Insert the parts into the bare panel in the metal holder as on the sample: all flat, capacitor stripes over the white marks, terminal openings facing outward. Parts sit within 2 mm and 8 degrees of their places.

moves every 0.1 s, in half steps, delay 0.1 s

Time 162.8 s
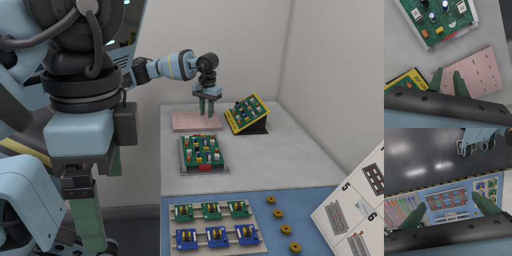C528 R477560311500600500491500600110e418541276 L518625513500600499416500554027e446586537

L529516619500440500500
L527522615500442500500
L523526596502452499500
L517524573502464499500
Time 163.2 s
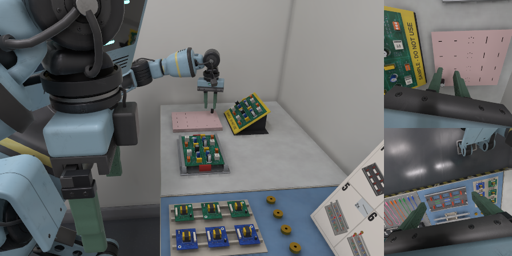C528 R477560311500600500491500600110e418541276 L524628539499600499401499512027e448587536

L513516544501478497500
L509510525501488497500
L505506509502494499500
L503502501
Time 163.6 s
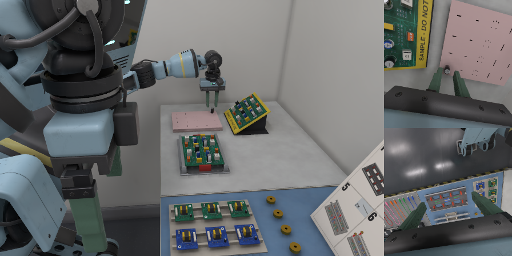C528 R477560311500600500491500600110e418541276 L526632550500600499400500493027e452588534

hold
hold
hold
L500510500
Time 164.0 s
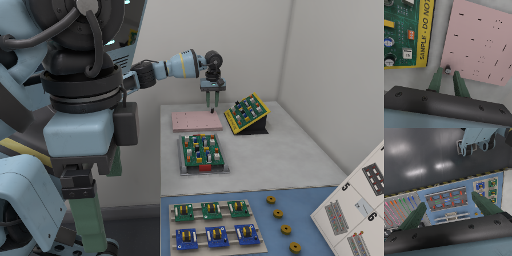C528 R477560311500600500491500600110e418541276 L527632550500600500400500492027e452588534

L500520500
L500522500
L500516500500500500495
L500508500
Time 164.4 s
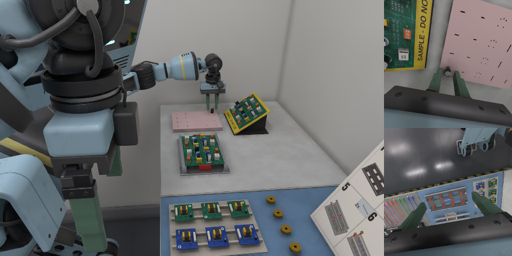C528 R477560311500600500491500600110e418541276 L527636551500600500400500492027e451589534

L500504500
hold
L500502500500500500486
L500500500
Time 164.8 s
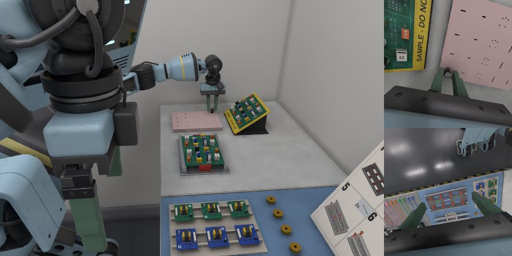C528 R477560311500600500491500600110e418541276 L526637551500600500400500492016e451590534

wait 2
L500498500
L500488500
L499474498500502500500
L495466487500510500500e494480502
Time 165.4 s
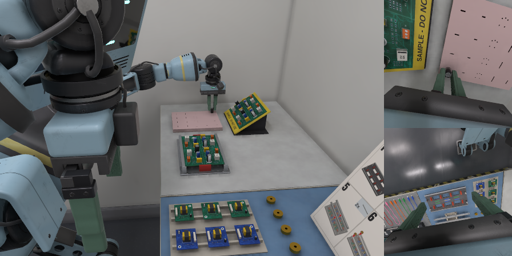C528 R477560311500600500491500600110e418541276 L527636551500600500400500491015e452590534

L490464472500520500500
L482470447500536500500
L473480423500552500500
L467490405500564500500
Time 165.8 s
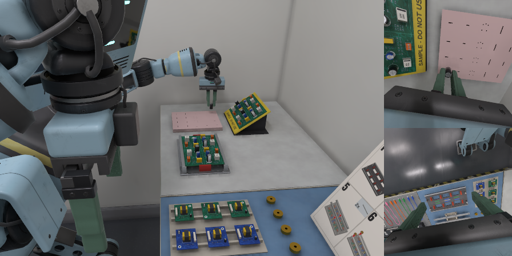C528 R477560311500600500491500600110e418541276 L524629544500600500400500507015e449586536

L465496398500570500500
L465500394501574502500
L465500394501574502500
L465502394498574501500e500498500
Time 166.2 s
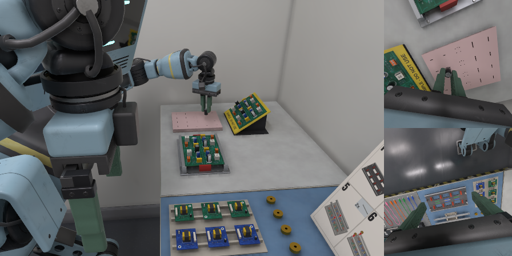C528 R477560311500600500491500600110e418541276 L517627523501600501416500554015e443587539

L463502394498574501500e502494499
L463504394501572502500
L467508397501568502500
L473512416498558501500
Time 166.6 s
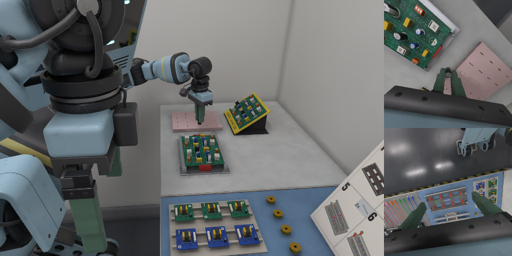C528 R477560311499600500491500600110e418541276 L510628500500600501456500590015e444587538

L480516437498544501500
L488514460498528501500
L491510475500516500500
hold
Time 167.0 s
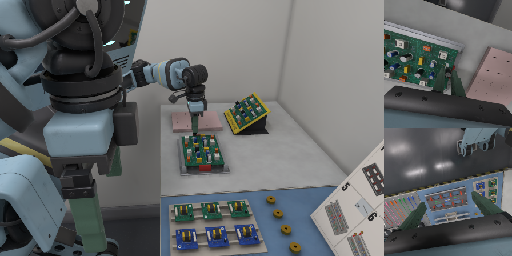C528 R477560311500600500491500600110e418541276 L505630486500600500489500599015e448588536

L499502498500502500500
hold
L500500500
hold
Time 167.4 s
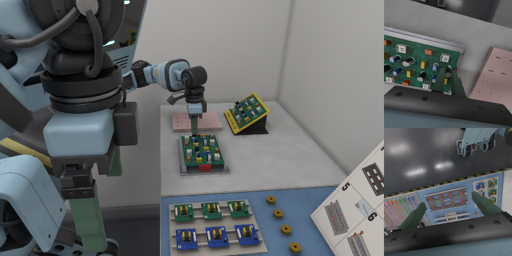C528 R477560311500600500491500600110e418541276 L505631485500600500492500600015e448588536

L500504500
L500508500
L497510499
L499508498
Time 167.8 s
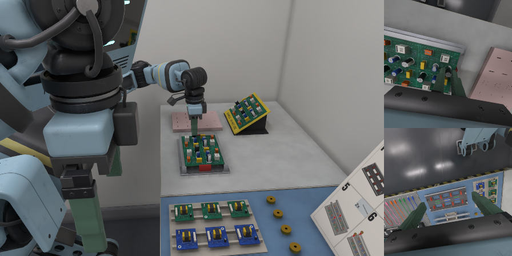C528 R477560311500600500491500600110e418541276 L504632485500600500492500600015e448588536

L504504499
L506502500
hold
L503502501
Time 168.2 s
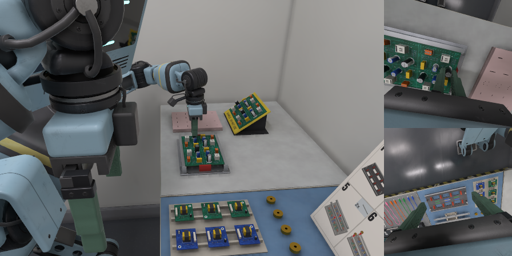C528 R477560311500600500491500600110e418541276 L505633485500600500492500600015e448589536

L499502503
L496502501
L496506501
L500508500
hold
